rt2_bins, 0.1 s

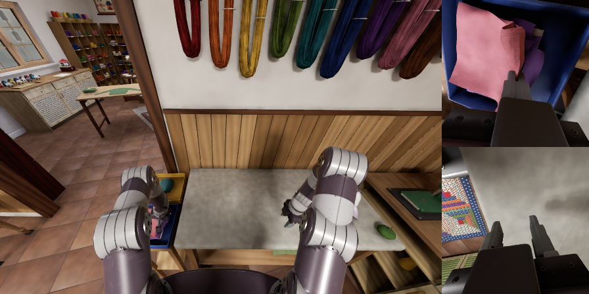R 389 -322 970, 4 5 -100, 100 0 4, 46. L 433 354 866, 8 29 -95, 0 -96 -29, 3. Base. Camera 41 11 1724, 78 0 -63, 0 -100 1

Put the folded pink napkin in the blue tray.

0 128 128 128 128 128 128 131 128 127 127 128 127 128 243 128 128 128
